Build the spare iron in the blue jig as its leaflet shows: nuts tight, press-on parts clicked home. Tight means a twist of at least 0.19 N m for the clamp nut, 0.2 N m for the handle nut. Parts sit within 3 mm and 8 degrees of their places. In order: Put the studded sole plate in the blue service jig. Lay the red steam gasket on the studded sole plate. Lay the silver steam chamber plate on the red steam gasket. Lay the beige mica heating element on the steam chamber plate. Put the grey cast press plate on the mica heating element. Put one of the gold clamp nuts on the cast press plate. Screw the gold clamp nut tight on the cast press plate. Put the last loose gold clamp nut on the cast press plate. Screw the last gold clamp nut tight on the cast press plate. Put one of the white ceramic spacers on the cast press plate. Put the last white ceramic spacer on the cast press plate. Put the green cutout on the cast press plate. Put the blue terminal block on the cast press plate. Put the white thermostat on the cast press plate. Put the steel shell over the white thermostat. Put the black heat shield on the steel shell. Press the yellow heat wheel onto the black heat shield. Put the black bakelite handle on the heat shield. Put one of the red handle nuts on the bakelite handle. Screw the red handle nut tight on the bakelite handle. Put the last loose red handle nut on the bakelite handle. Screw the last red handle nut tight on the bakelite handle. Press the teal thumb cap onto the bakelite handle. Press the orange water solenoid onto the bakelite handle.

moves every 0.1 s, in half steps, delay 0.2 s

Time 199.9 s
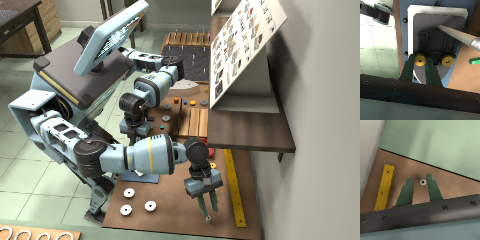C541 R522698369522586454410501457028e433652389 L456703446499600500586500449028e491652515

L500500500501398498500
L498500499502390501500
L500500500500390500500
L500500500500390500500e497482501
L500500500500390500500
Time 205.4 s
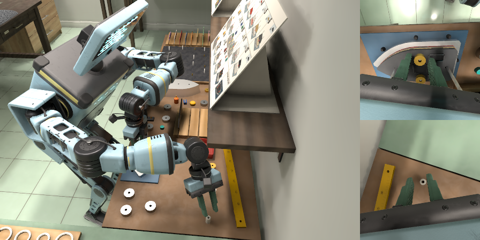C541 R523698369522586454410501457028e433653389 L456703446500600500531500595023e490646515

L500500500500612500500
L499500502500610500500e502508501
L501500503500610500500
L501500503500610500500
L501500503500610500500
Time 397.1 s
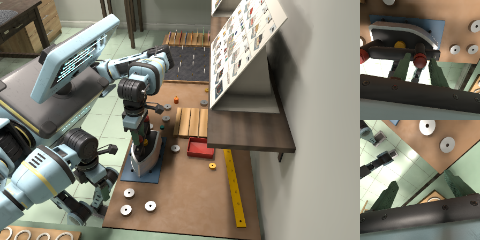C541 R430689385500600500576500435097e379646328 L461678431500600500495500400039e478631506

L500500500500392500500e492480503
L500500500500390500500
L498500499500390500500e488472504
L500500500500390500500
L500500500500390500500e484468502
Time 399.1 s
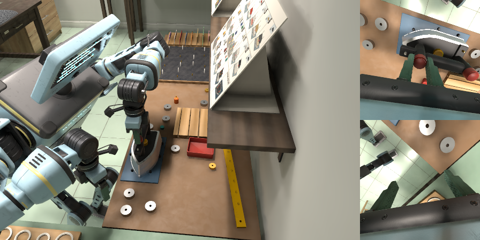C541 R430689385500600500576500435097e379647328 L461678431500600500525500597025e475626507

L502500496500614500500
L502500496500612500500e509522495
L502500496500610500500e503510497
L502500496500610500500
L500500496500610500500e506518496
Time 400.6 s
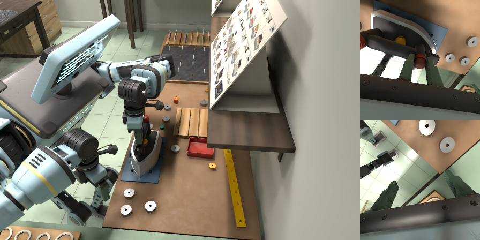C541 R430689385500600500576500435097e379647328 L462678431500600500470500405025e481643503

L496498500500610500500e498490504
L497498501500610500500e498490504
L497498503500610500500
L498498504500588500500
L498498504500544500500
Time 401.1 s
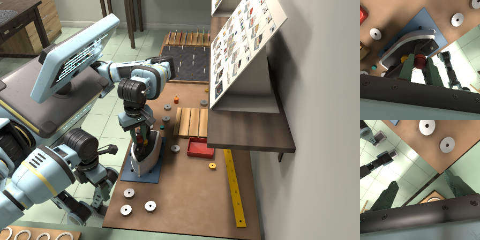C541 R429690385500600500576500435097e379647328 L461678431500600500406500466025e481644502

hold
hold
L498498504500460500514e494460515
L498498504500418500500
L498498504500402500500e495470513
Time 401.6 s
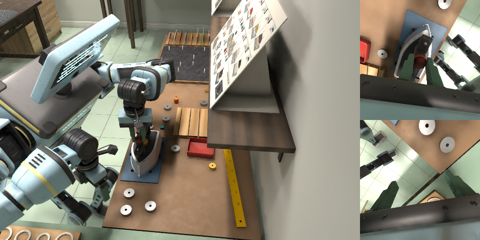C541 R430689385500600500576500435097e379646328 L461678431500600500402500483026e481642503

L500500500499402502500
L501500498500400500500e494478504
L501500498500400500500
L500500500500400500500e492474508
L500500500500400500500
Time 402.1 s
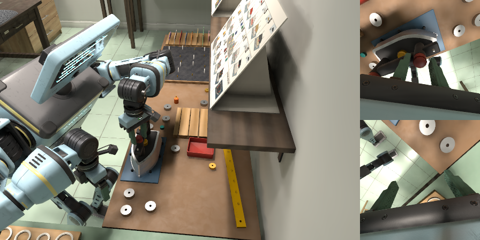C541 R430689385500600500576500435097e379646328 L461678431500600500447500415039e479636505

L500498500500400500500
L500500500500402500500
L500500500499400502500
L500500500499400502500
L500500500500400500500
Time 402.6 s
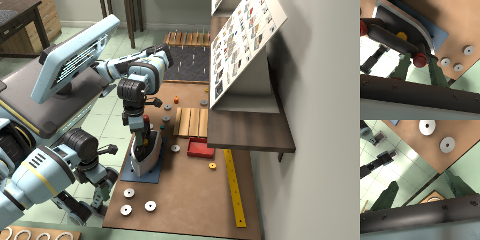C541 R430689385500600500576500435097e379647328 L461678431500600499538499407039e478631506

L500500500500400500500e490476502
L500500500500402500500
L500500500500416500461e490476504
L500500500500488500500
L500500500500566500500
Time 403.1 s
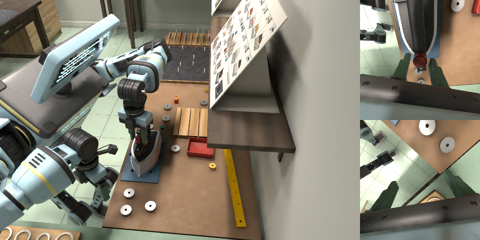C541 R430689385500600500576500435097e379646328 L461678431500600499597499475037e475625507

L500500500500604500500e510524496
L500498500500612500500
L500498500500610500500e509524495
L500498500500610500500
L500498500500610500500e508522497
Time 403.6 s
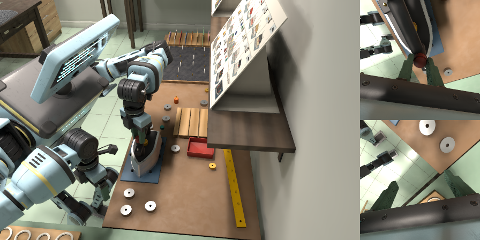C541 R430690385500600500576500435097e379647328 L461678431500600499551499414026e478631506

L500498500500610500500
L500498500500612500500e505518493
L500498500500612500500
L500498500500612500500
L500498500498606499500e504518495
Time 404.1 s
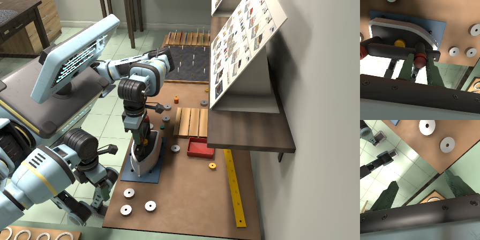C541 R430690385500600500576500435097e379647328 L461678431500600500462500407027e480638505

L500500500498566499500
L500500500
hold
L500500500500502500500
L500500500500508500500
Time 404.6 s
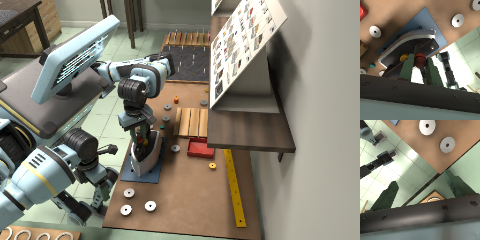C541 R430689385500600500576500435097e379647328 L461678431500600499417499445025e480640504

L500500500500532500500e495480502
L500500500500552500500
L500500500500540500500
L500500500500518500500
L500500500500508500500
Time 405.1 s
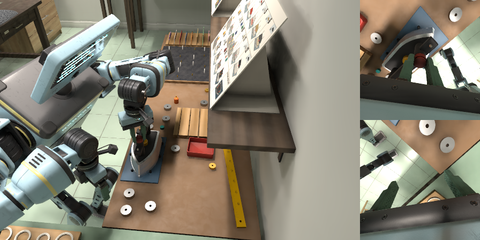C541 R429689385500600500576500435097e379647328 L461678431500600499406500465025e480639504

hold
L500500500500504500515
L500498500500504500510
hold
hold
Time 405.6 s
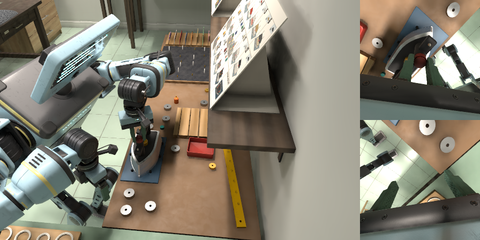C541 R430689385500600500576500435097e379647328 L461678431500600500405500468038e480639504

hold
hold
L500470500e493478497
L503444503498496499500e491466507
L516448524488476502500e501480544
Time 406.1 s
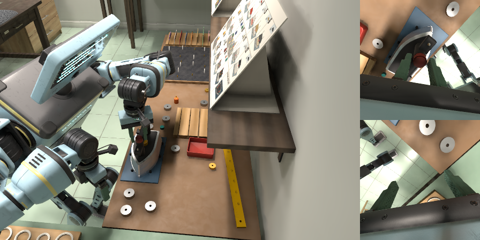C541 R430689385500600500576500435097e379647328 L461673431500600499405500469035e480637504

L533470551479456504497e511498587
L544484575481448505507e512510611
L545492590487448505500e504514614
L537502598494450508500e497518611
L532512600501450509500e489516604
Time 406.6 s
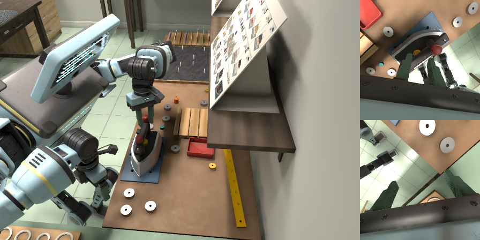C541 R430690385500600500576500435097e379647328 L470667446500599485423490437032e481636527

L526530598506452507500e484518595
L520550593508454506500
L514568582511458505500
L508580573511460505500
L508588564512464503500
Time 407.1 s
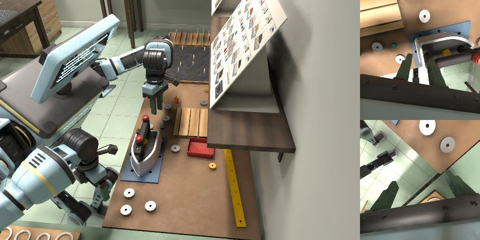C541 R430689385500600500576500435097e379647328 L476677472499599489458490410032e477643552

L508592560513466501500e483534545
L507594555511468500500
L505588550509470499500
L503554529506482500500
L501518509
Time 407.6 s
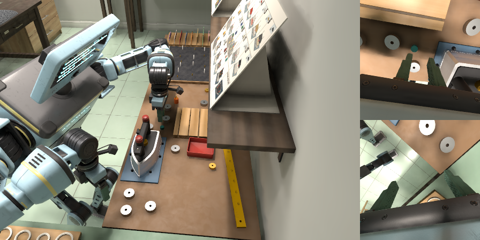C541 R430689385500600500576500435097e379646328 L478704489500600500491500400032e472654565

hold
hold
L500518500
L501538498
L498548499
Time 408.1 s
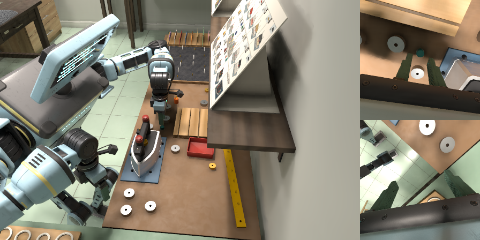C541 R430689385500600500576500435097e379646328 L478707489500600500491500400032e472656565

L498544499498500499500
L498526499
L500508500
hold
L500500500500500500468
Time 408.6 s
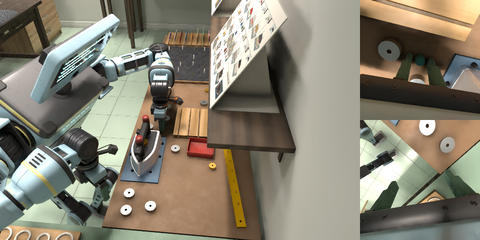C541 R430689385500600500576500435097e379646328 L478715489500600500491500400032e472660566

hold
hold
hold
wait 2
L501474498500492500500e501484498
L504450495501482498500e503474493
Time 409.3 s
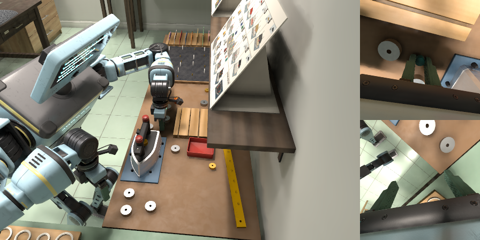C541 R430689385500600500576500435097e379646328 L477714489500600500492500400019e472660566

L516442478502466496500e513468473
L524446458502450494500
L525444439502446494500
L520440426500450494500
L509436421499456493500
